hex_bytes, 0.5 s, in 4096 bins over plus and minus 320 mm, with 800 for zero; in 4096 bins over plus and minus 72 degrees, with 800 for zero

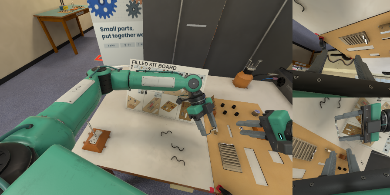R 339 388 246, -36 73 58, -42 -68 60, 24. L 264 471 295, 39 73 -56, 80 3 60, 62. Base. Camera 1386, 0 70 72, 100 0 0

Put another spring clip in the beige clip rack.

86177F95C7E38387F8C7A81581C8458047E282877F800800800
